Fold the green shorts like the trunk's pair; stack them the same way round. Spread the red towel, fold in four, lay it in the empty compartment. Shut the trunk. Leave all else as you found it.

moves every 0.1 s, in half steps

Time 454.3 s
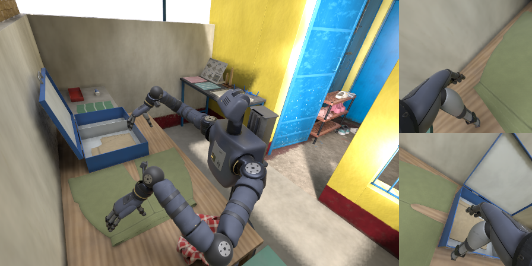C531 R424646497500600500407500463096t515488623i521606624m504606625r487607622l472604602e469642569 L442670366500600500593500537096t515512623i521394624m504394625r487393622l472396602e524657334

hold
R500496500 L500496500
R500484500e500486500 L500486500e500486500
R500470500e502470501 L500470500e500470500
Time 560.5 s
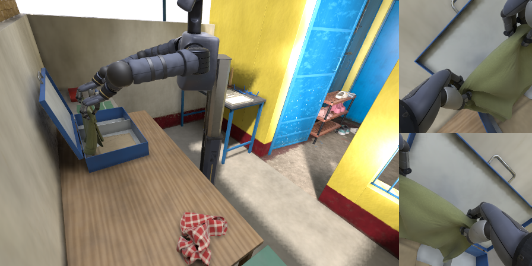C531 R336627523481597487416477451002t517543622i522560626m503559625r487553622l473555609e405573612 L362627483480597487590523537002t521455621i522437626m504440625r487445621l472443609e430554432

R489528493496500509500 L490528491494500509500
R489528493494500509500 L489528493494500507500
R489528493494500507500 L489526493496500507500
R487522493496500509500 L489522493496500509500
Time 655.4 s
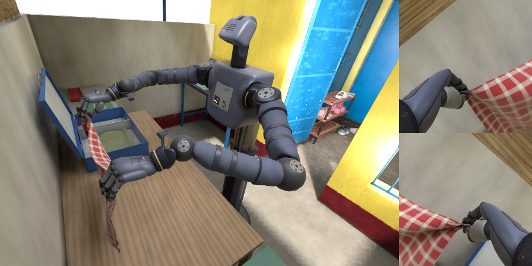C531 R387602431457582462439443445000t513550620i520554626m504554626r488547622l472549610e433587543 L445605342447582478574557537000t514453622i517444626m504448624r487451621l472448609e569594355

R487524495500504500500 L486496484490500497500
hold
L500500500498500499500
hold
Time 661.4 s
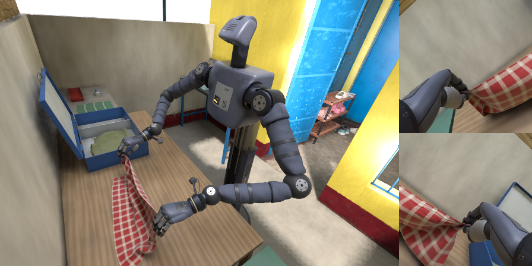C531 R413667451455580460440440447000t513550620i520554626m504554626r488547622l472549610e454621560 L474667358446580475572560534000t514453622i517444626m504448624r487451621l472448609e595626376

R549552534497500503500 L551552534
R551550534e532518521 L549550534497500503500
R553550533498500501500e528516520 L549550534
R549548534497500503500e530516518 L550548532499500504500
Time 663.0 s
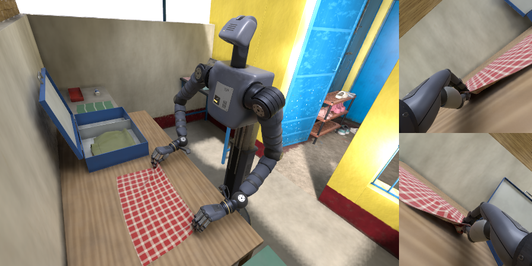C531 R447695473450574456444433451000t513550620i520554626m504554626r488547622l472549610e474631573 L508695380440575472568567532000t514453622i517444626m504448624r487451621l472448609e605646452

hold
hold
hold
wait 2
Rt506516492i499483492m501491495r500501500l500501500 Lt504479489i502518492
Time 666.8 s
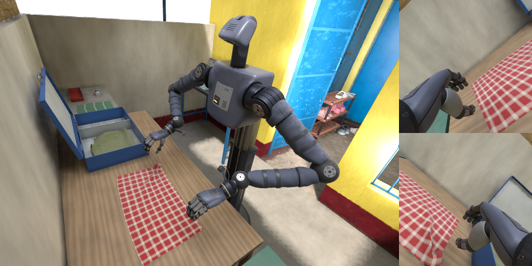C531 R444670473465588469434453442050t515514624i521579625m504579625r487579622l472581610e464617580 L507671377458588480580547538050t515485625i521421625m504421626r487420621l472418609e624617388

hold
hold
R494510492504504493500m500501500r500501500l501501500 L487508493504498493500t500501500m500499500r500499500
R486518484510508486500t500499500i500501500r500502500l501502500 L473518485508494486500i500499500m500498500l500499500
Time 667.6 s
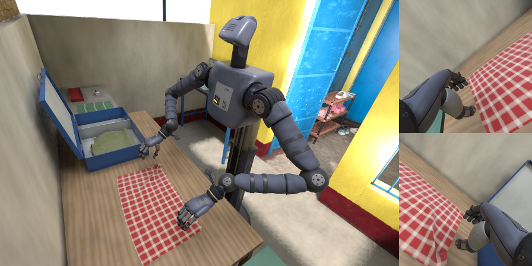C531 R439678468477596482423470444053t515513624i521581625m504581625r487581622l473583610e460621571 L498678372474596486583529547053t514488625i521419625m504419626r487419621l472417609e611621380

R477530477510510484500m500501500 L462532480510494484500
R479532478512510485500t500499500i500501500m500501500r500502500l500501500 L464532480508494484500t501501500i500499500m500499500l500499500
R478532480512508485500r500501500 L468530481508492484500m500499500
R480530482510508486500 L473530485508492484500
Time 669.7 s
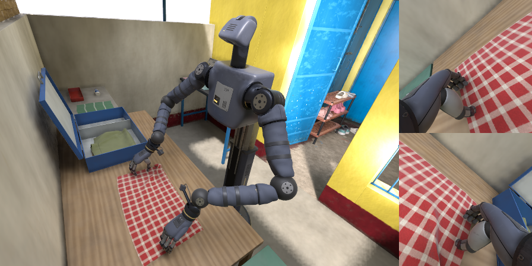C531 R429698460498600499413498451056t514511624i521582625m504582625r487583622l473585610e456628551 L485698365498600499583502556055t515488625i522418625m504418626r487418621l472415609e585631379

R499510502 L498508499
R499512502t501500500 L500508500
hold
L501508498
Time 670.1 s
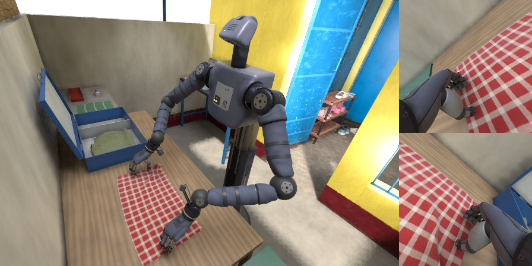C531 R429698460499600499413498451056t514511624i521582625m504582625r487583622l473585610e456628551 L485698365498600499583502556056t515489625i522418625m504418626r487418621l472415609e585632379

hold
hold
R499510502502500499500t502500500 L501508498501500498500
R499508502503500497500t501503500i500497500m500498500r500497500l500497500 Lt500497500i499503500m500503500r500503500l501503500
Rt501508500i500496500r500494500l500494500 Lt500491500i499504500r500506500l501506500
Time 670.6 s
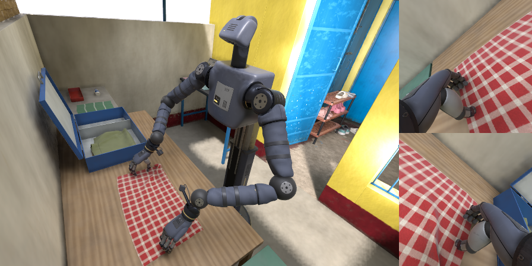C531 R429698460500600500413500451055t515511624i521581625m504582625r487582622l473584610e455628550 L485698364499600499583501556056t515489625i521419625m504418625r487418621l472416609e584631378

Rt501517499i500492500m500496500r500494500 Lt501482498i499509499m500505499
Rt501521497i500489499m500494499r500495500l500496500 Lt502476496i500511499m500506499r500505500l500504500
Rt501520496i500489498m500492499r500496500l500496500 Lt502478496i500511499m500508499r500505500l500505500
Ri500491499m500492500r500494500l500494500 Lt501490498m500507500r500507500l500507500
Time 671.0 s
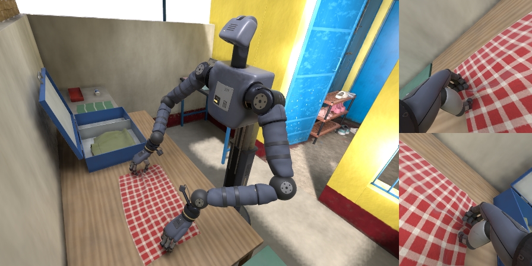C531 R429699460500600500413500451026t516532622i521571624m504575624r487575622l473577610e455628551 L485699364499600499583501556025t517467622i521430625m504425624r487425621l473423609e585632379

Rt500501500i500495500r500493500l500493500 Lt499500500m500506500r500508500l500508500
Rt500495502i500498501m500497501r500493500l500493500 L503504503502500499500t499505502m500504500r500507500l500507500
Lt499505502l500505500
Rt499494502i500501501m500500501r500499500l500499500 Lt499505502i500499501m500500501r500500501l500501500
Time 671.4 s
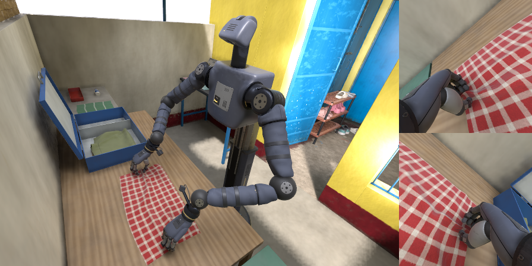C531 R429698460499600499413499451022t516532622i521567625m504570624r487567622l473569610e456628551 L485699364499600500583501556021t516468623i520433624m504431624r487434621l473432610e585631379

Rt499492502i500504501m500502501r500504500l500504500 Lt499508501i500496501m500498501r500495500l500495500
Rt499490502i500505501m500503501r500507500l500507500 Lt499510501i501494501m500496501r500493500l500492500
Rt500492501i500506500 Lt500510501i501494501m500496501
Rt500492500i500505500m500503500 Lt500508501i501494501m500496501
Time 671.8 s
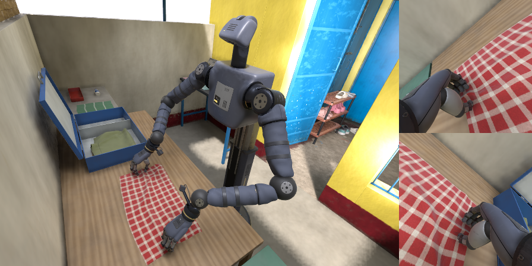C531 R429698460500600499413499451031t515524624i521571625m504571625r487573622l473575610e455628551 L485699364499600500583501556032t515476624i521430625m504429625r487428621l473425610e585631378

Rt500493500i500504500m500503500 Lt500506501m500497501
Rt500494501m500503501 Lt500505501i500496500m500497501
Rt500501501i500499501m500499501r500497500l500498500 Lt501499501i500501500m500502501r500503500l500503500
Rt501509499i500496500m500499500r500495500l500495500 Lt501492499i500505499m500502500r500506500l500506500
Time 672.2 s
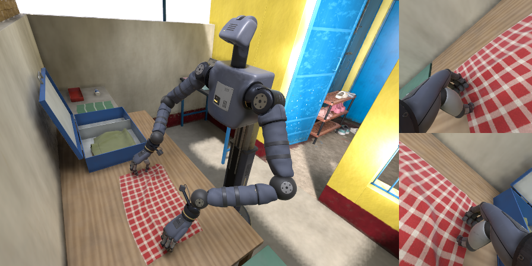C531 R429698460500600500413500451038t515520624i521573625m504572625r487573622l473575610e455628551 L485698364499600500583501556038t514480625i521426625m504427625r487427622l472425610e585631378

Rt502521495i500490498m500495499r500495500l500495500 Lt502483497i499510499m500504499
Rt502528492i500485496m500492498r500495500l500495500 Lt502476493i499512497m500506498r500504500l500504500
Rt501517495i500490498r500496500l500496500 Lt501485496i500508498r500503500l500503500
Rt500503500i500496500r500496500l500495500 Lt500497499i500503499m500503500r500504500l500504500
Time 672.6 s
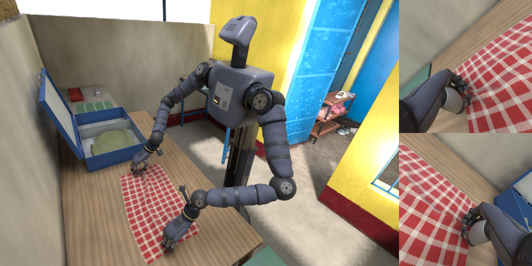C531 R429699460500600500413500451004t517544619i521560623m504565623r487567622l472569610e456628551 L485699364499600500583501556008t516459620i521439623m504433623r487434622l472431610e585631378

Rt499497502m500498501r500495500l500495500 Lt500502502i500501501m500502501l500504500
Rt499495503i500500501 Lt500503502i500500501r500503500
Rt500503499i500496499m500496500r500496500l500497499 Lt501493498i500505499m500504500r500502500l500502500
Rt500504499r500497500l500497500 Lt501488496i500508498m500505499r500503500l500503500
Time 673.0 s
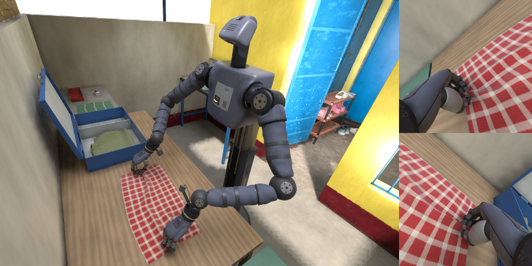C531 R429699460500600500413500451005t516541621i521559624m504563624r487561622l472564609e456628551 L485699364499600500583501556007t516460621i521440624m504436624r487437622l472435610e585631378

Rt501512495i499492498m500495499r500497500l500497500 Lt502482492i500511496m500507498r500503500
Rt502514494i499492497m500495499 Lt501484493i500510497m500506499r500503500l500503500
Rt502518492i499489497m501494499l500498500 L500502500t502483492i499512496m500505499l500503500
Rt501517492i500489496m501494498r500499500 Lt502483492m500504499r500502500
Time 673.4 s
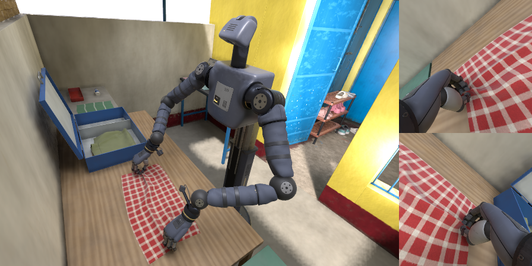C531 R429699460500600500413500451000t517544620i520558623m504560623r487559622l472561609e456628550 L485699364499600500583501556000t517455620i521442624m504441623r487441622l472438610e585631378

Rt501518492i500488496m501494498r500498500l500498500 Lt502482491i499514495m500505499r500503500l500503500
R499504502t501519491i500487495m500494498
Ri499486495m500493498r500498500l500498500 Lt502481491i500515495r500502500
Rr500498500 Lm501505499r500502500l501502500
Rt501520490i499485495m500493498l500498500 Lt502480490i499516494m501505498
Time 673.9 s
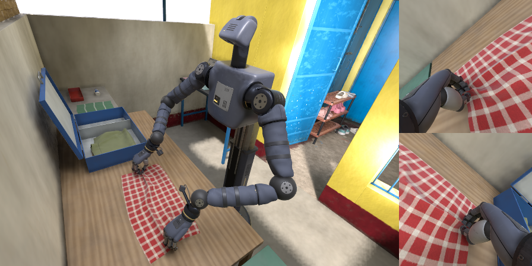C531 R429699460500600500413500451000t517544621i520558624m504558624r487556622l472558609e456628551 L485699364499600500583501556000t517456621i522442625m504443624r487445622l472443610e585631378

R499504502r500498500 Lt502479490m501506498r500502500l500502500
Rm500493498
Rt502522489i500484494m501493497l501499500 Li499517494
Rm501493497r500499500 Lr500501500l500501500
Rm501492497l500499500 L500504500t502478489m500506497
Rr500499500l500499500 Li498518493m500506497r500501500l500501500
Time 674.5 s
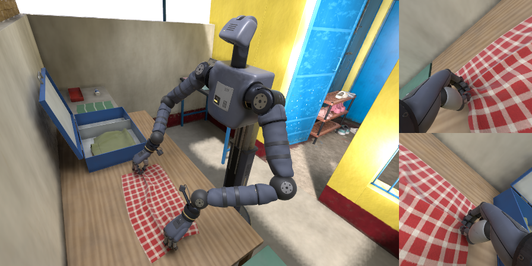C531 R429698460500600500413500451000t518544621i521558625m504557625r487553622l472555609e455628551 L485698364499600500583501556000t517456622i522442625m504445624r487447622l472445610e585631378

R500504500 L500504500r500501500
R500502500t501523489i499483494r500499500l500499500 L500502500m500506498l500501500
R500500500 L500500500
R498494501i499483493 L500492500r500501500
R496486501499500502500t502524488i500482493m500492497r500499500l500499500 L498484499498500501500t502477488e503490490
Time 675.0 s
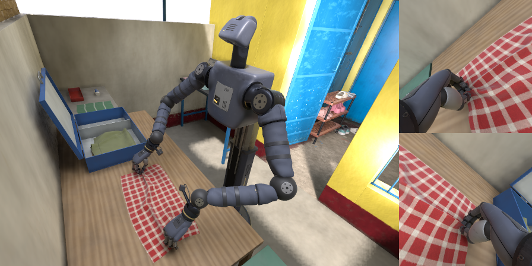C531 R429698460500600500413500451000t517544622i520558626m504556625r487553622l472554609e455628551 L485698364499600500583500556000t517455622i522442626m504446624r487448622l472446610e585631378

R495474497499498502500 L496476499498502501500i498519492e503486488
R493468496499496502500m500492496r500499500 L497468497l501501500
R491462494t501525487m501491496r500499500l500499500 L495460495499502502500m500505497
R489458493498498501500i496481492 L495460497t501477488
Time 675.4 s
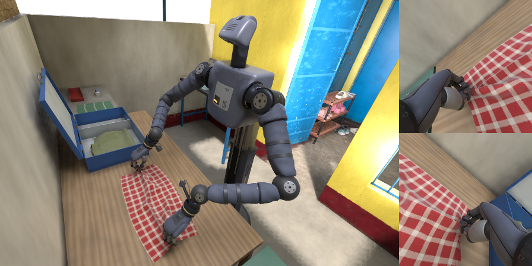C531 R427690459498600499414498449000t519546622i524559626m504552623r487551622l472553609e454625552 L484690364498600499583503555000t518455621i524442626m504447623r487448622l473447610e585628376

R487458495497498503500t500523488r500499500l500499500 L495460497499502502500
R487460495 L495460497m501505498
R487460493499498504500 L493458496498502501500
R486458490497498503500i500479491 L491458494497500503500
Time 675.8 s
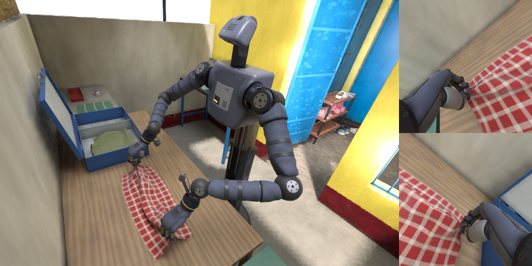C531 R424681458496600498415495448000t517546622i520559626m504552623r487551622l472553609e451622552 L483681363497600497584504554000t518454621i524442626m504447623r487448622l473447610e586625373

R484456490497498503500 L490456491497500503500r500501500
R480452489497498503500t501523488e483480495 L488454491499500504500
R480454489499498504500i495480492m500495498r500499500l500499500e481478495 L484452490498500506500
R479452486499498504500 L484452492
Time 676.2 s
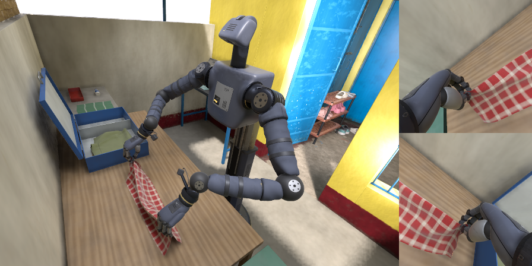C531 R420671455493600496416492447000t519547621i526558626m504552623r487550622l472552609e448619552 L480671361493600496584508554000t518454621i524442626m504447623r487449622l473447610e585623371

R479452486497498503500 L484454490497500503500
R481456487497500503500 L484454490497500503500
R482460489497500503500t501523488m500495498 L486458490497500503500
R482464489497498505500 L488464491497500505500
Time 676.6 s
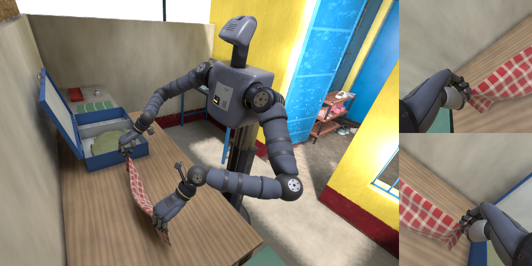C531 R416662452490599494416489446000t518547622i525558626m504551623r487550622l472552609e446616550 L476662358491599494583511554000t518454621i524442626m504447623r487449622l473447610e582621369

R486470492m501494498 L490472491
R491478494497498503500i494479491r500499500l500499500 L491478494497500503500
R495488497t501523487 L495488497
R498496499
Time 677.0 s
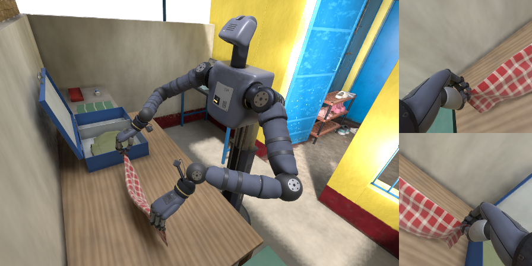C531 R414658451488599492417486446000t518547622i516560627m505551624r487549622l472551609e445614550 L475658357489599492583514554000t518454621i524442626m504447623r487449622l473447610e581620368

hold
Rm500495497
hold
hold
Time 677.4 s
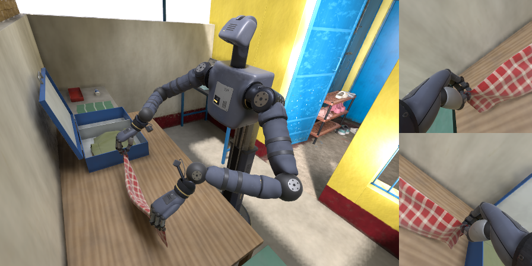C531 R414658451488599492417486446000t518547622i516560626m504550624r487549622l472551609e445614550 L475658357489599492583514554000t518454621i524442626m504447623r487449622l473447610e581620368

R500500500
hold
hold
hold
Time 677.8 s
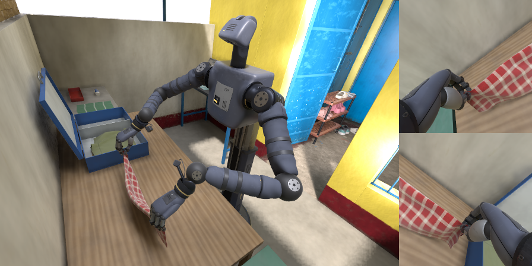C531 R414658451488599492417486446000t518547622i516560626m504550624r487549622l472551609e445614550 L475658357489599492583514554000t518454621i524442626m504447623r487449622l473447610e581620368

hold
hold
hold
hold
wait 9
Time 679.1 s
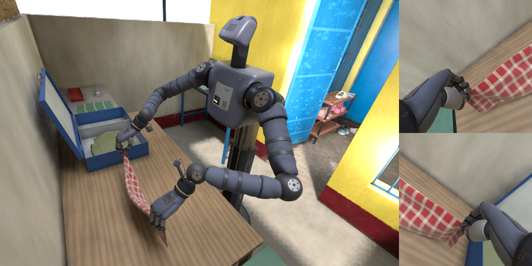C531 R414658451488599492417486446000t518547622i516560626m504550624r487549622l472551609e445614550 L475658357489599492583514554000t518454621i524442626m504447623r487449622l473447610e581620368

R511494507502500499500 L511494507
R519488513 L521488514502500499500
R526484519501500498500 L530484518503500497500
R531484523501500496500 L534484521e523480492
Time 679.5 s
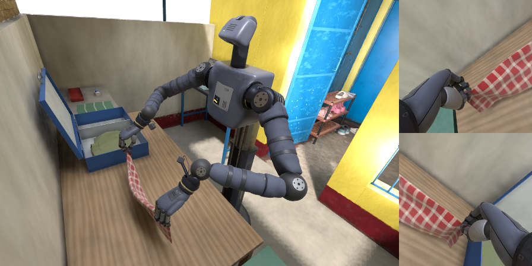C531 R418655454490599493417488446000t518547622i516560626m504550624r487549622l472551609e445614552 L480655360490599494583512554000t518454621i524442626m504447623r487449622l473447610e585619367

R533486525503500497500 L534486521501500496500
R535488524503500497500 L536488522503500497500
R533492523503500497500e501490519 L534490521503500497500
R533494523503500497500e500490516 L534494519503500497500
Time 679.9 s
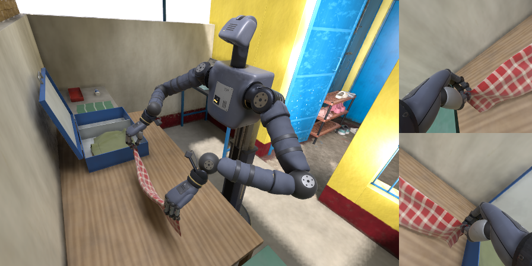C531 R426653459492600495417491445000t518547622i516560626m504550624r487549622l472551609e445612556 L487653365492600495583509554000t518454621i524442626m504447623r487449622l473447610e591615366

R531496523503500497500e502494517 L534498519503500495500
R532500521503500495500e504498516 L532500519503500495500
R531504523503500495500e506498516 L532502521503500495500
R531506523503500495500e506498516 L534504521503500495500
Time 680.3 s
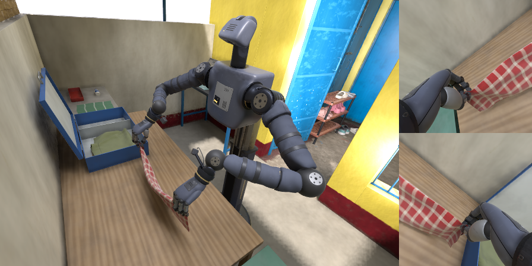C531 R432653463495600497416494445000t518547622i516560626m504550624r487549622l472551609e446611560 L494653369495600497583506555000t518454621i524442626m504447623r487449622l473447610e596611366

R530506520503500495500 L532506519503500495500
R526506519503500495500 L527506515503500495500
R519508515503500495500 L520508511503500495500
R513510507503500495500 L513510507503502495500
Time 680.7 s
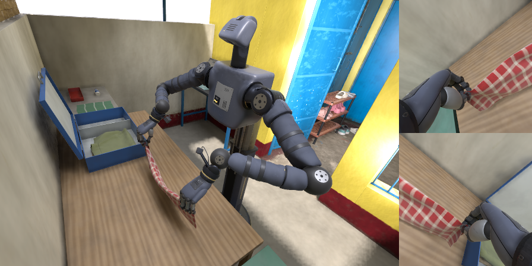C531 R438655468499600499416499445000t518547622i516560626m504550624r487549622l472551609e447611562 L500655373499600500584501555000t518454621i524442626m504447623r487449622l473447610e600609365

R504512501503500495500 L503514503503502495500
R499516498503500495500 L498516499503500495500
R495522497503500495500 L493522496503500495500
R491528496503500495500 L491526494503500495500
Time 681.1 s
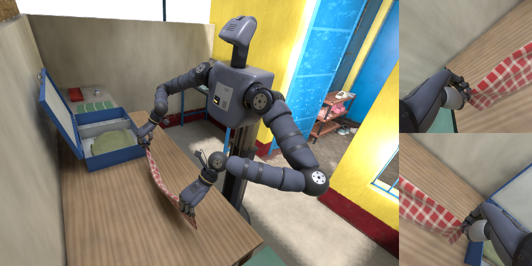C531 R438659467503600502416504445000t518547622i516560626m504550624r487549622l472551609e448612561 L500659372503600503584496554000t518454621i524442626m504447623r487449622l473447610e598610366

R487530493503500495500 L489530493
R487532493 L487532493501500496500
R487534493503500497500 L486534490503500495500
R484534490503500495500 L484534490503500495500
